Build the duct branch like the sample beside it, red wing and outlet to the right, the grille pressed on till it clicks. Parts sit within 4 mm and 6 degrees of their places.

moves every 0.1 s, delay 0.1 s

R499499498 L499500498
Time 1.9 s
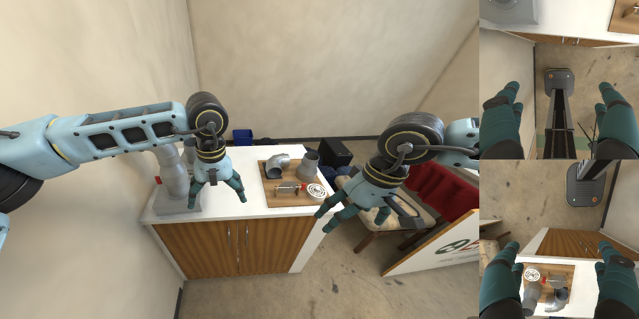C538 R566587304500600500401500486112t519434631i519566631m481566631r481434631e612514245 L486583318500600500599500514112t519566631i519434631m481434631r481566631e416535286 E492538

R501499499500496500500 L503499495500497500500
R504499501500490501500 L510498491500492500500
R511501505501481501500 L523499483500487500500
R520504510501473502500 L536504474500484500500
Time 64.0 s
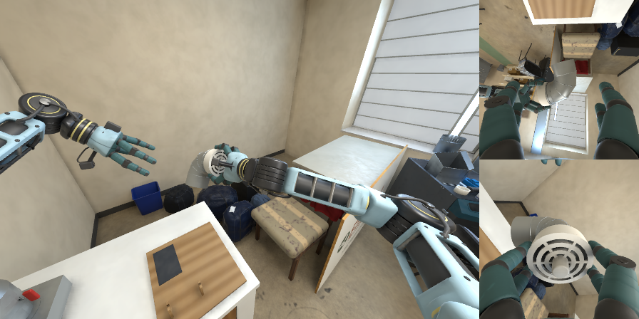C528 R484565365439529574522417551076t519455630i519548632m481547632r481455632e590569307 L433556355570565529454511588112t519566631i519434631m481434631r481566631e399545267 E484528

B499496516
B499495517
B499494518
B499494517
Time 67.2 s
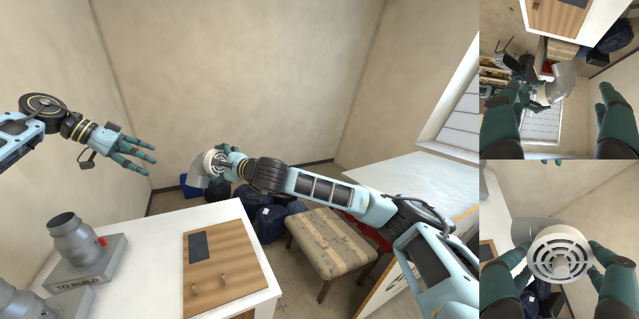C528 R484565365439529574522417551076t519455630i519548632m481547632r481455632e590569307 L433556355570565529454511588112t519566631i519434631m481434631r481566631e399545267 E484528

B500500501
B500500502
B499499505
B499497508
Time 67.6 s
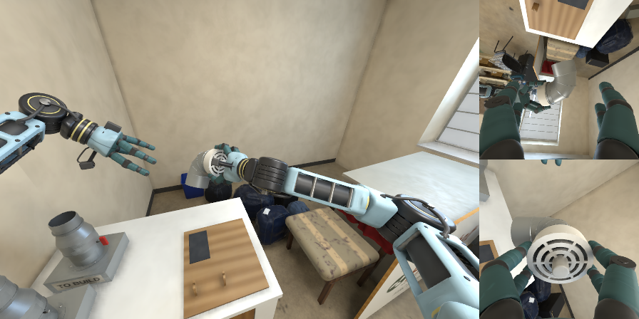C528 R484566365439529574522417551076t519455630i519548632m481547632r481455632e590568307 L433556355570565529454511588112t519566631i519434631m481434631r481566631e399545266 E484528

B499496511
B499496513
B499496514
B499496515
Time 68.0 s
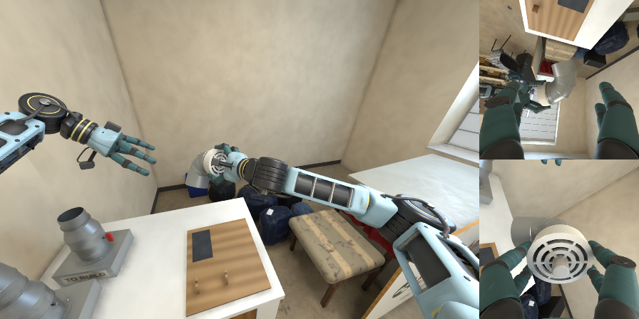C528 R484565365439529574522417551076t519455630i519548632m481547632r481455632e590569306 L433556355570565529454511588112t519566631i519434631m481434631r481566631e399545267 E484528

B499495517
B499495518
B499494518
B499495517
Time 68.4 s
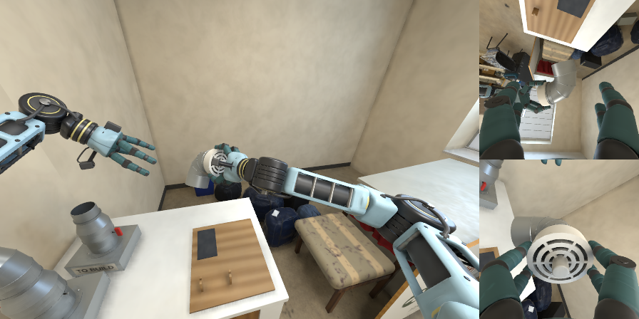C528 R484565365439529574522417551076t519455630i519548632m481547632r481455632e590569306 L433556355570565529454511588112t519566631i519434631m481434631r481566631e399545267 E484528

B499495516
B499496515
B499496514
B499496512
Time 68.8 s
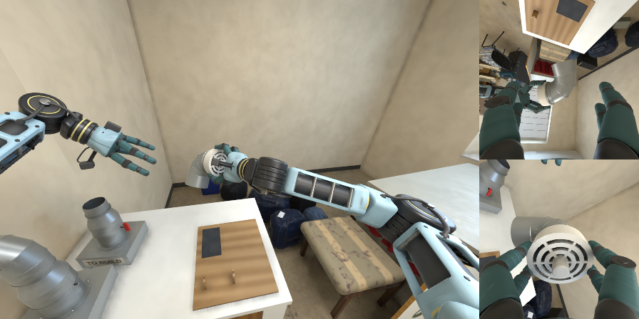C528 R484565365439529574522417551076t519455630i519548632m481547632r481455632e590569306 L433556355570565529454511588112t519566631i519434631m481434631r481566631e399545267 E484528

B500497509
B500498507
B500499504
hold
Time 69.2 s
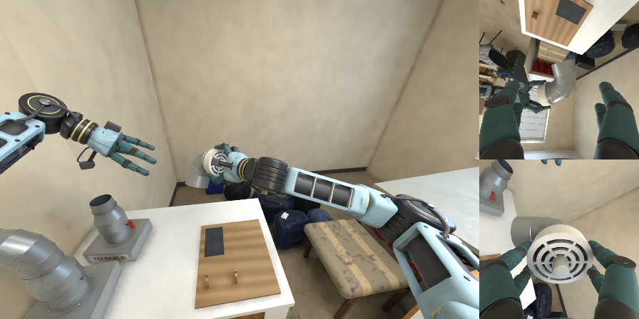C528 R484566365439529574522417551076t519455630i519548632m481547632r481455632e590568307 L433556355570565529454511588112t519566631i519434631m481434631r481566631e399545266 E484528

B500499502
B499499504
B499498507
B499497509
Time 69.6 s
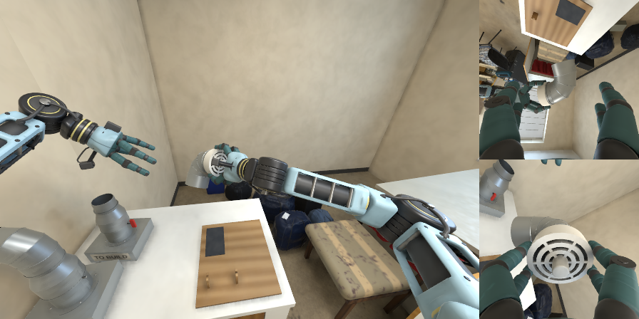C528 R484566365439529574522417551076t519455630i519548632m481547632r481455632e590568307 L433556355570565529454511588112t519566631i519434631m481434631r481566631e399545266 E484528

B500496512
B499496514
B499496515
B499495516
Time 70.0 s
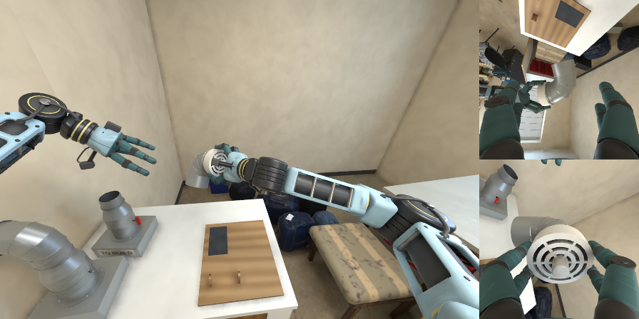C528 R484566365439529574522417551076t519455630i519548632m481547632r481455632e590568306 L433556355570565529454511588112t519566631i519434631m481434631r481566631e399545267 E484528

B499495517
B499495518
B499495517
B499495517
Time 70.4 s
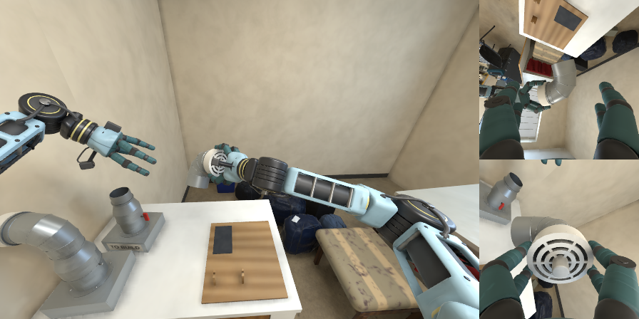C528 R484565365439529574522417551076t519455630i519548632m481547632r481455632e590569307 L433556355570565529454511588112t519566631i519434631m481434631r481566631e399545267 E484528

B499495516
B499495514
B499496512
B499497510
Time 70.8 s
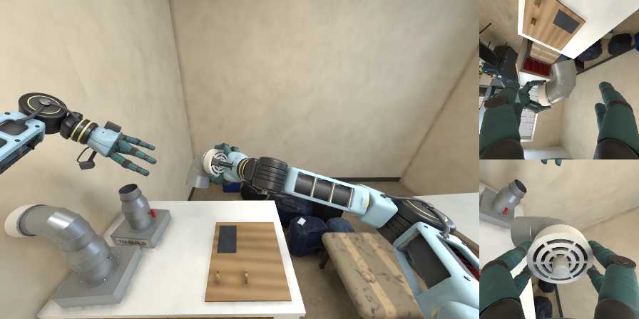C528 R484565365439529574522417551076t519455630i519548632m481547632r481455632e590569306 L433556355570565529454511588112t519566631i519434631m481434631r481566631e399545267 E484528

B500498508
B500498506
hold
B500500502
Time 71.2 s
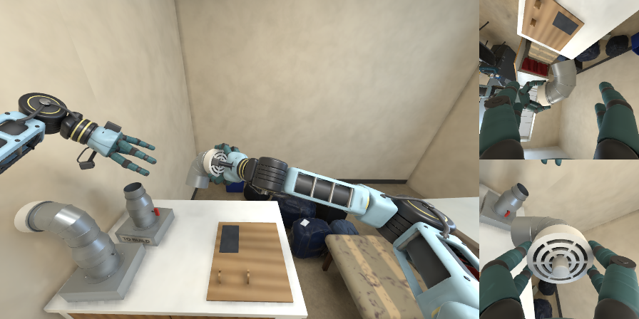C528 R484565365439529574522417551076t519455630i519548632m481547632r481455632e590569307 L433556355570565529454511588112t519566631i519434631m481434631r481566631e399545267 E484528

B500500502
B499499505
B499497508
B499496511
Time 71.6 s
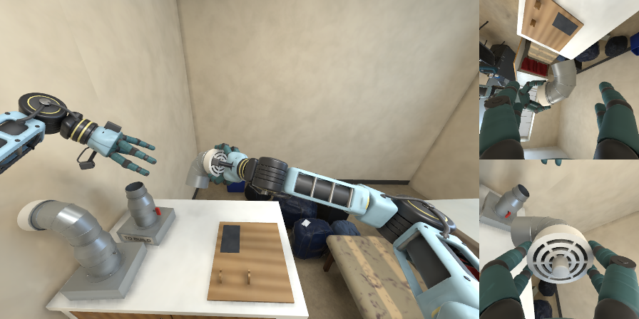C528 R484566365439529574522417551076t519455630i519548632m481547632r481455632e590568306 L433556355570565529454511588112t519566631i519434631m481434631r481566631e399545267 E484528

B499496513
B499496515
B499495516
B499495517
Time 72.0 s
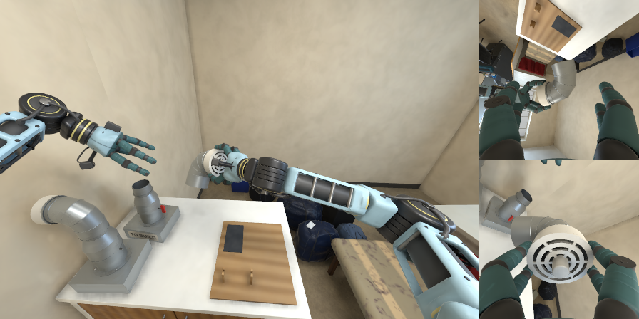C528 R484565365439529574522417551076t519455630i519548632m481547632r481455632e590569307 L433556355570565529454511588112t519566631i519434631m481434631r481566631e399545267 E484528

B499495517
B499495517
B499495517
B499495517
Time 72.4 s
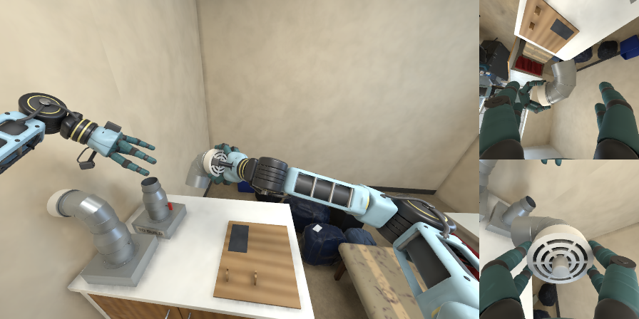C528 R484565365439529574522417551076t519455630i519548632m481547632r481455632e590569306 L433556355570565529454511588112t519566631i519434631m481434631r481566631e399545267 E484528

B499495515
B499496513
B499497511
B499497510
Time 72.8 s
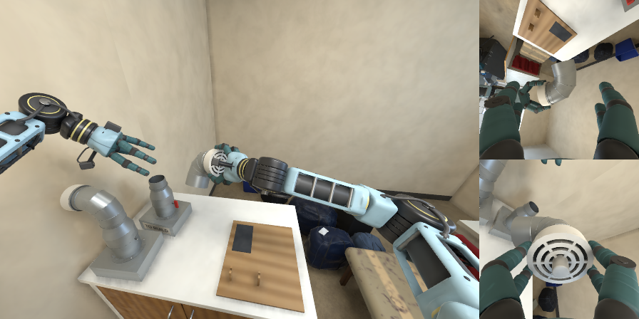C528 R484565365439529574522417551076t519455630i519548632m481547632r481455632e590569306 L433556355570565529454511588112t519566631i519434631m481434631r481566631e399545267 E484528

B500498507
B500499504
hold
B500499502
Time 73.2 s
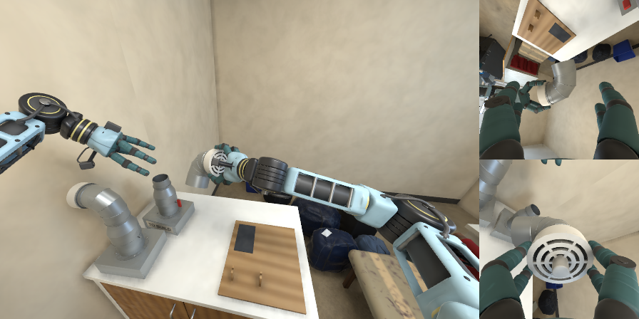C528 R484565365439529574522417551076t519455630i519548632m481547632r481455632e590569307 L433556355570565529454511588112t519566631i519434631m481434631r481566631e399545267 E484528

B500499504
B499498507
B499497510
B499496512
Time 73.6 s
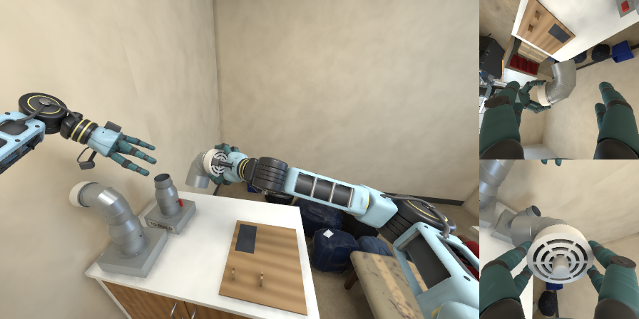C528 R484565365439529574522417551076t519455630i519548632m481547632r481455632e590568307 L433556355570565529454511588112t519566631i519434631m481434631r481566631e399545266 E484528

B499496514
B499495515
B499495516
B499495517
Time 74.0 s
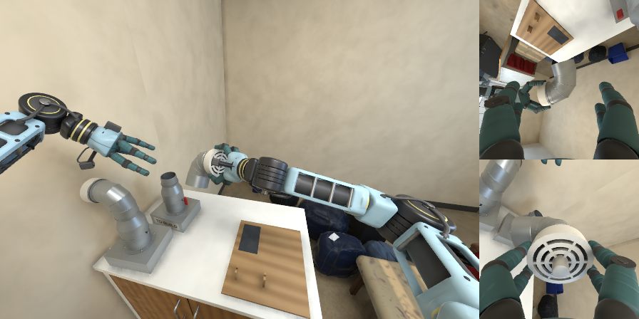C528 R484565365439529574522417551076t519455630i519548632m481547632r481455632e590569306 L433556355570565529454511588112t519566631i519434631m481434631r481566631e399545267 E484528

B499495518
B499495518
B499495517
B499495515
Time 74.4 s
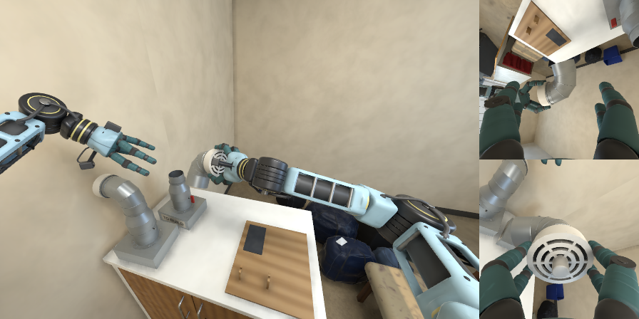C528 R484565365439529574522417551076t519455630i519548632m481547632r481455632e590569307 L433556355570565529454511588112t519566631i519434631m481434631r481566631e399545267 E484528

B499495514
B499496512
B499497510
B500498508
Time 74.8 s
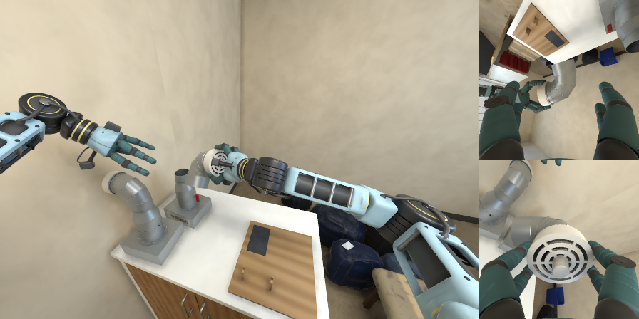C528 R484565365439529574522417551076t519455630i519548632m481547632r481455632e590569306 L433556355570565529454511588112t519566631i519434631m481434631r481566631e399545267 E484528

B500499506
hold
B500499501
B500499503
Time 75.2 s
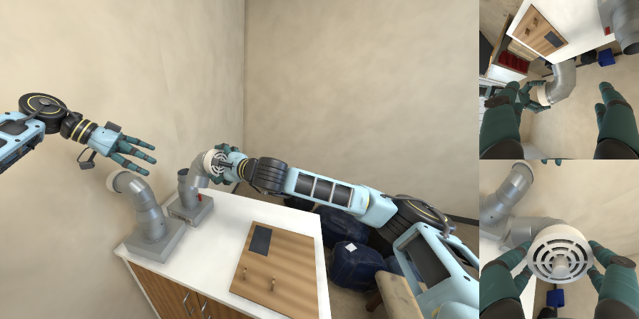C528 R484566365439529574522417551076t519455630i519548632m481547632r481455632e590568307 L433556355570565529454511588112t519566631i519434631m481434631r481566631e399545267 E484528

B499498506
B499498509
B499497511
B499496513
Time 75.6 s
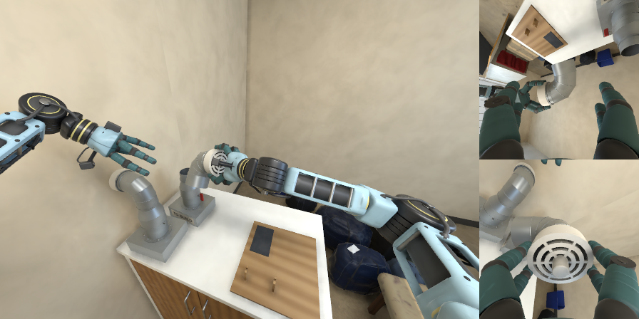C528 R484565365439529574522417551076t519455630i519548632m481547632r481455632e590568306 L433556355570565529454511588112t519566631i519434631m481434631r481566631e399545267 E484528

B499495514
B499495516
B499495517
B499495518
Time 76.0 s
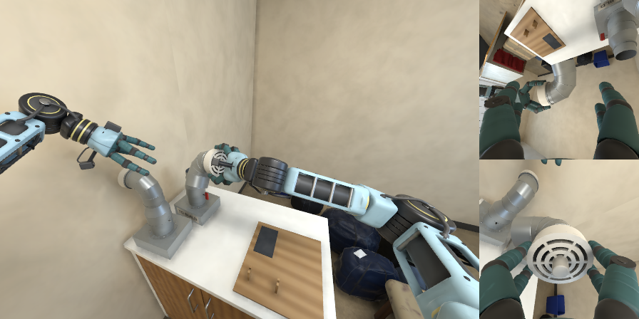C528 R484566365439529574522417551076t519455630i519548632m481547632r481455632e590568307 L433556355570565529454511588112t519566631i519434631m481434631r481566631e399545266 E484528

B499495517
B499495517
B499495516
B499495515
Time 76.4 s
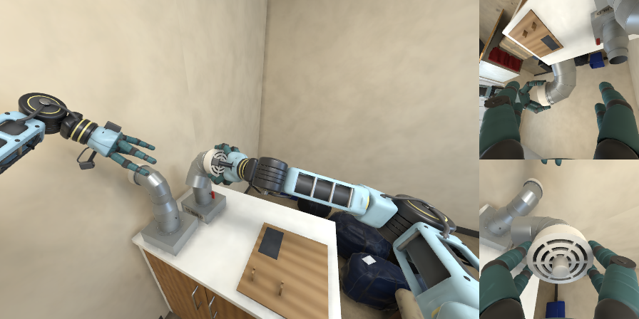C528 R484565365439529574522417551076t519455630i519548632m481547632r481455632e590569306 L433556355570565529454511588112t519566631i519434631m481434631r481566631e399545267 E484528

B499496513
B499497511
B500498509
B500498506
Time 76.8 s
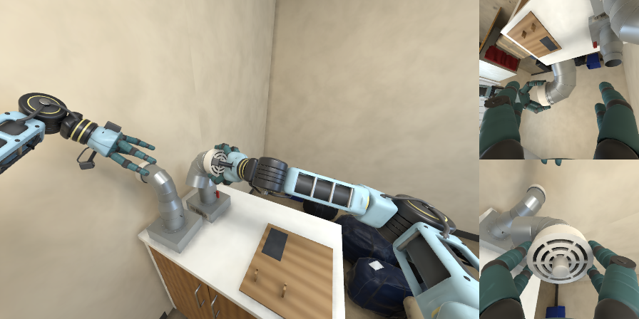C528 R484565365439529574522417551076t519455630i519548632m481547632r481455632e590569307 L433556355570565529454511588112t519566631i519434631m481434631r481566631e399545267 E484528

hold
B500499502
B500499504
B499497509
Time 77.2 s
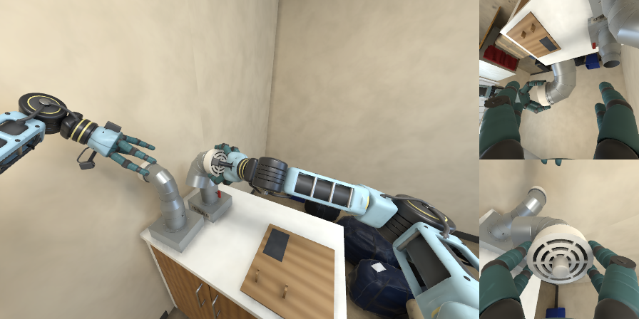C528 R484565365439529574522417551076t519455630i519548632m481547632r481455632e590568307 L433556355570565529454511588112t519566631i519434631m481434631r481566631e399545267 E484528

B499496513
B499495518
B499494521
B498493524
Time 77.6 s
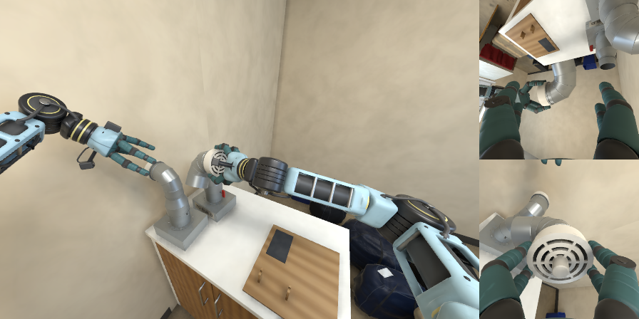C528 R484565365439529574522417551076t519455630i519548632m481547632r481455632e590569306 L433556355570565529454511588112t519566631i519434631m481434631r481566631e399545267 E484528

B498492526
B498492527
B498492527
B498492527
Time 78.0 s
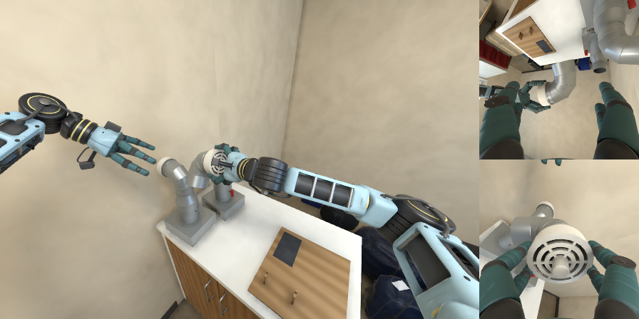C528 R484565365439529574522417551076t519455630i519548632m481547632r481455632e590569306 L433556355570565529454511588112t519566631i519434631m481434631r481566631e399545268 E484528

B499492526
B499492524
B499493521
B499495518
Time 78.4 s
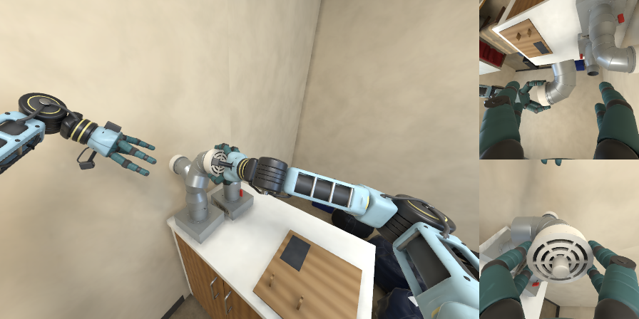C528 R484565365439529574522417551076t519455630i519548632m481547632r481455632e590569306 L433556355570565529454511588112t519566631i519434631m481434631r481566631e399545267 E484528

B499496514
B499497510
hold
hold
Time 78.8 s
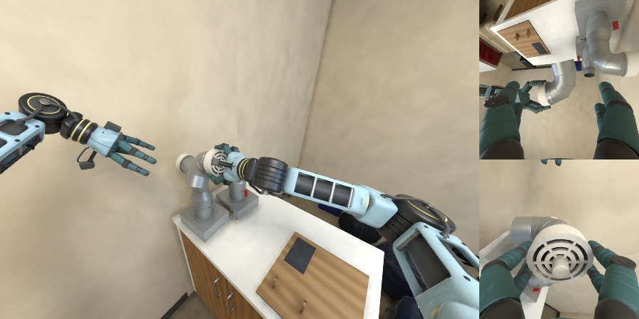C528 R484565365439529574522417551076t519455630i519548632m481547632r481455632e590569307 L433556355570565529454511588112t519566631i519434631m481434631r481566631e399545267 E484528

hold
hold
hold
hold
R505492506505500498500
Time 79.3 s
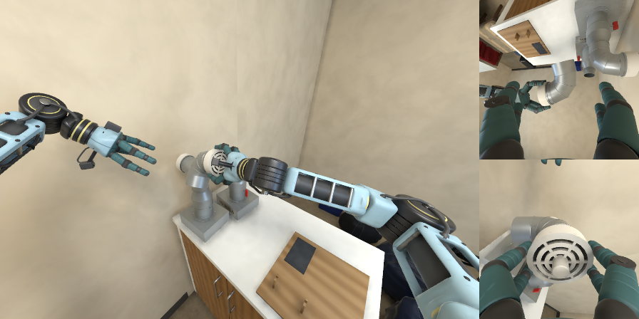C528 R484566365439529574522417551076t519455630i519548632m481547632r481455632e590568307 L433556355570565529454511588112t519566631i519434631m481434631r481566631e399545266 E484528

R510486517510500496500
R519484536514500494500
R527488551516500494500
R534495562515500494500
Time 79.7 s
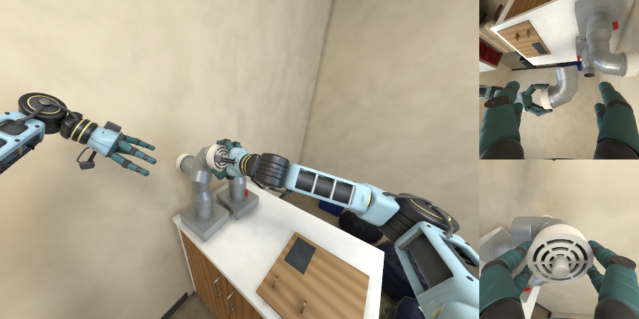C528 R487562371440525576519412544076t519455630i519548632m481547632r481455632e591567307 L433556355570565529454511588112t519566631i519434631m481434631r481566631e399545267 E484528

R538501567515500495500
R538508568514500495500
R538515568514501495500
R536522566514501494500
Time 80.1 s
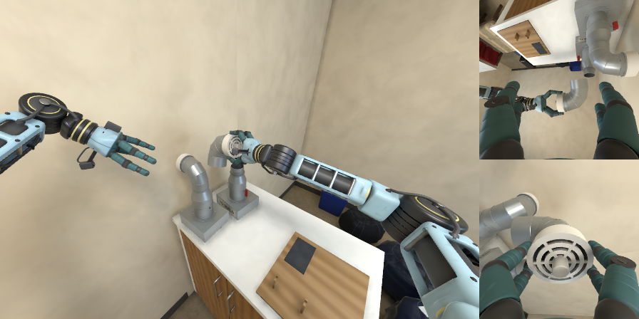C528 R498562393441516579512405528076t519455630i519548632m481547632r481455632e592567305 L433556355570565529454511588112t519566631i519434631m481434631r481566631e399545266 E484528

R534529562514501494500
R530539554514500494500
R525545545514501494500
R518545530512501495500
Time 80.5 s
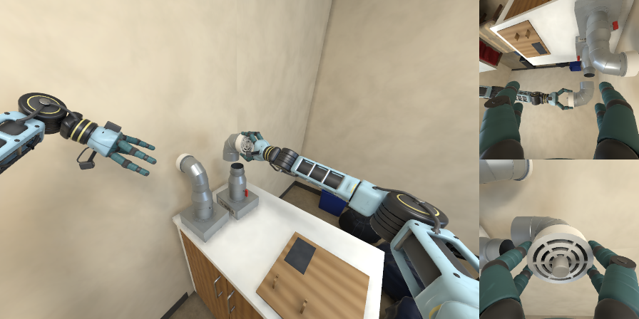C528 R511573418442505581504401509076t519455630i519548632m481547632r481455632e584570309 L433556355570565529454511588112t519566631i519434631m481434631r481566631e399545266 E484528

R511539516509501496500e475522506
R505525505e484513503
hold
R501502498501501500500
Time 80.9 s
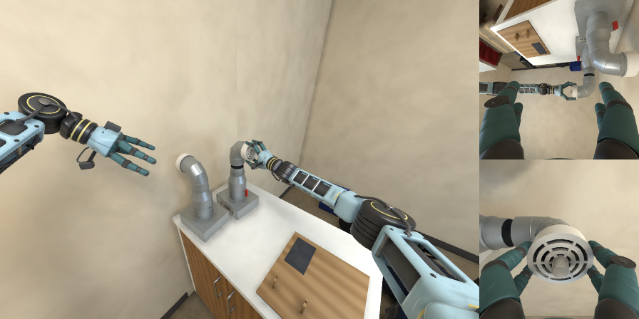C528 R514585424442500581500400500076t519455630i519548632m481547632r481455632e579576310 L433556355570565529454511588112t519566631i519434631m481434631r481566631e399545266 E484528

hold
hold
R499499498
R499499497
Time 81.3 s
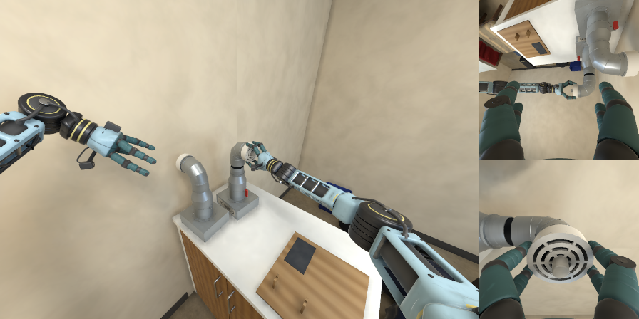C528 R515586425443499582500400499076t519455630i519548632m481547632r481455632e579577310 L433556355570565529454511588112t519566631i519434631m481434631r481566631e399545266 E484528

R499502496
R499506494501499501500
R499511494
R499514495
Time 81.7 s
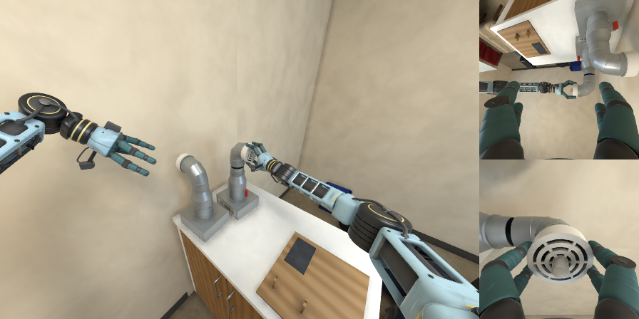C528 R515587424442499582500400499076t519455630i519548632m481547632r481455632e579578309 L433556355570565529454511588112t519566631i519434631m481434631r481566631e399545266 E484528

R499516497500500501500
R500516498
R500516498
R499517498
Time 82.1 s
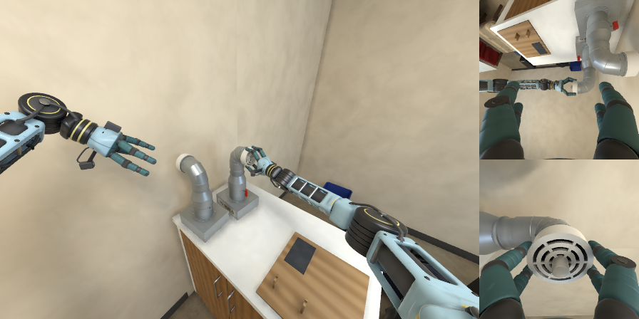C528 R514592424442499581501400499076t519455630i519548632m481547632r481455632e577580309 L433556355570565529454511588112t519566631i519434631m481434631r481566631e399545266 E484528

R499515498
R500512497
hold
hold
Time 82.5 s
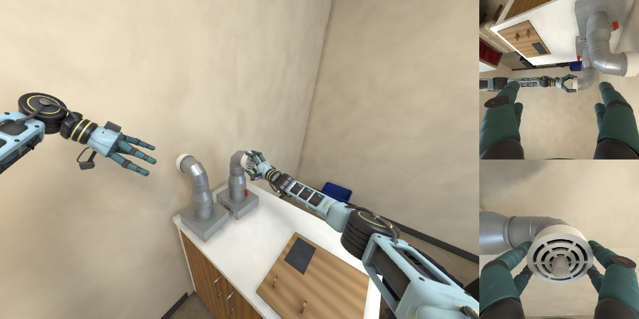C528 R514599424442499581501400499076t519455630i519548632m481547632r481455632e575583309 L433556355570565529454511588112t519566631i519434631m481434631r481566631e399545266 E484528

hold
R500499498
hold
Rt500526497i501457492m501457492r501542491
R499497498t500499500i500499500m500499500r500499500
R499496498t500498500i500502500m500502500r500498500
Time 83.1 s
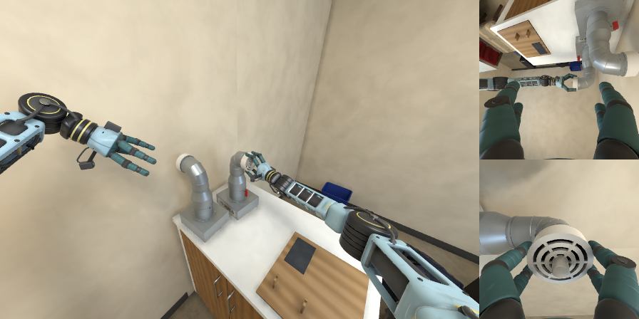C528 R514599424442499581501400499077t519455630i519548632m481547632r481455632e574583309 L433556355570565529454511588112t519566631i519434631m481434631r481566631e399545266 E484528

R500496498500500500500t500497500i500504500m500504500r500497500
R500496497t500490500i500510500m500510500r500492500
R500496497t499489500i500511499m500512499r500490499
R500495497t499491500i500505499m500506499r500491499
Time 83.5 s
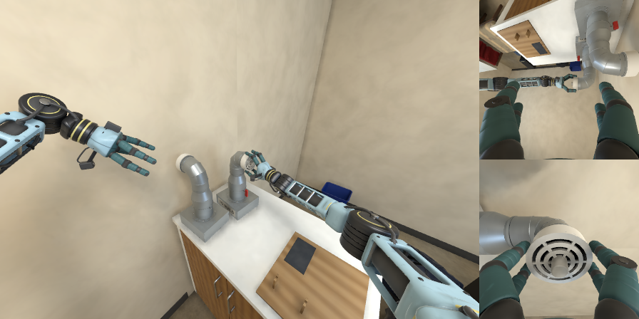C528 R514598424442499581501400499088t519449630i519553632m481552632r481449632e575582309 L433556355570565529454511588112t519566631i519434631m481434631r481566631e399545266 E484528

Rt499498500i500499499m500499499r500497499
Rt500502501r500501500
Rm500498500
hold
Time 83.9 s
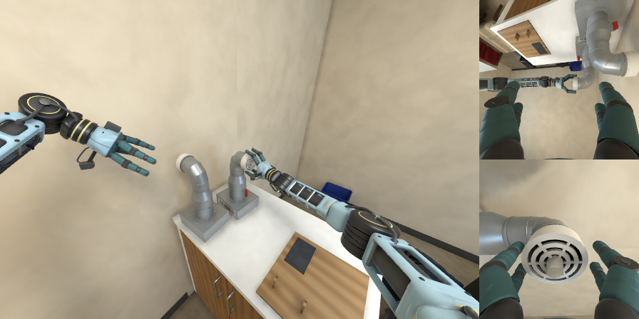C528 R514597424442499581501400499098t519443631i519556631m481556631r481443631e575582309 L433556355570565529454511588112t519566631i519434631m481434631r481566631e399545266 E484528

R500500497
R500501497
hold
R500501498
R500501498
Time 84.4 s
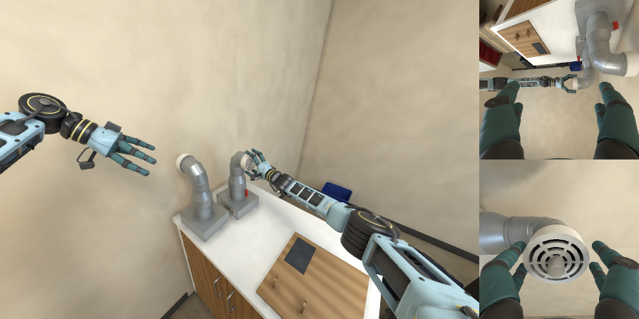C528 R514598424442499581501400499096t519444631i519556631m481556631r481444631e575582309 L433556355570565529454511588112t519566631i519434631m481434631r481566631e399545266 E484528

R500501498
R500502497
hold
hold
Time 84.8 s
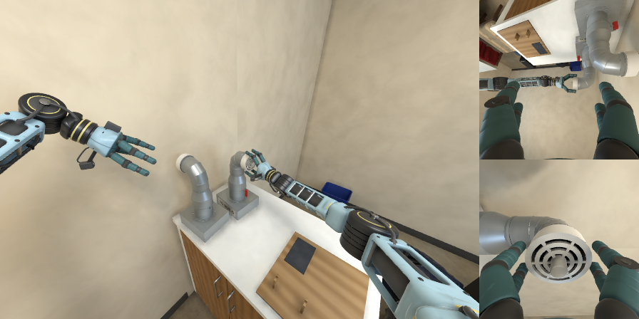C528 R514599424442499581501400499096t519444631i519556631m481556631r481444631e575583309 L433556355570565529454511588112t519566631i519434631m481434631r481566631e399545266 E484528

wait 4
R499498497
hold
hold
hold
R507500488t500496500i500504500m500504500r500496500
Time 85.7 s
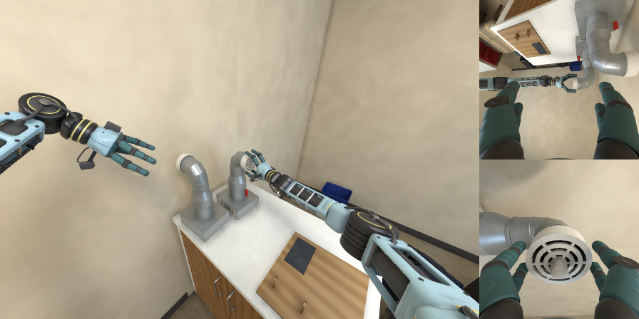C528 R514598424442499581501400499096t519444631i519556631m481556631r481444631e575583309 L433556355570565529454511588112t519566631i519434631m481434631r481566631e399545266 E484528

R514500478
R523500466
R529499459
R531499455
